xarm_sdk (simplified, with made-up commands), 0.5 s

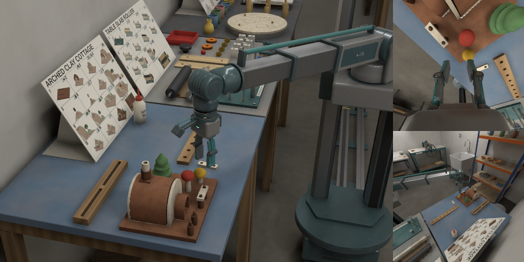R 772 -454 116, 0 0 -100, -57 -82 0, 38. Base. Camera 1973 -141 942, -83 -23 -51, -27 96 0
arm.set_servo_cartesian([771.8, -453.8, 116.1, -179.8, -0.2, -34.5])
arm.set_gripper_position(335)
base.move(0.0, 0.0, 0.0)

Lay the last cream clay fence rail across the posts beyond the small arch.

arm.set_servo_cartesian([721.2, -463.2, 105.6, -180.0, 0.2, -59.4])
